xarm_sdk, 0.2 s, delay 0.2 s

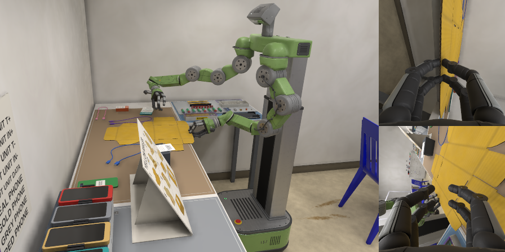R 592 -266 915, -8 90 -42, 32 -38 -87, 26, tips 18 -21 147, 18 21 147, -18 21 147, -18 -22 147. L 424 -72 804, 94 -7 -34, 34 -2 94, 0, tips 19 5 146, 18 -7 147, -18 -3 144, -18 6 145. Base. Camera 780 1527 1464, -20 -91 -35, -98 20 3
right.set_servo_cartesian([591.5, -265.8, 915.4, -116.1, -15.1, 12.5])
right.set_gripper_position(173)
right.move_thumb(18.4, -20.9, 146.5)
right.move_index(18.4, 20.8, 146.6)
right.move_middle(-18.4, 21.3, 146.7)
right.move_ring(-18.4, -21.5, 146.9)
left.set_servo_cartesian([424.2, -72.0, 804.1, 109.9, 0.1, 86.0])
left.set_gripper_position(0)
left.move_thumb(18.5, 5.4, 145.5)
left.move_index(18.4, -7.3, 146.9)
left.move_middle(-18.4, -2.7, 144.1)
left.move_ring(-18.4, 5.7, 145.4)
base.move(0.0, 0.0, 0.0)

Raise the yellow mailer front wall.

right.set_servo_cartesian([591.6, -265.8, 915.3, -116.1, -15.0, 12.5])
right.set_gripper_position(170)
right.move_thumb(18.4, -20.7, 146.4)
right.move_index(18.4, 20.8, 146.5)
right.move_middle(-18.4, 21.7, 146.8)
right.move_ring(-18.4, -22.1, 146.8)
left.set_servo_cartesian([409.6, -65.4, 802.6, 109.6, -0.2, 85.5])
left.move_thumb(18.5, -16.7, 132.2)
left.move_index(18.4, 28.5, 122.0)
left.move_middle(-18.4, 25.5, 124.2)
left.move_ring(-18.4, -26.5, 123.3)
base.move(-0.1, 0.0, 0.0)
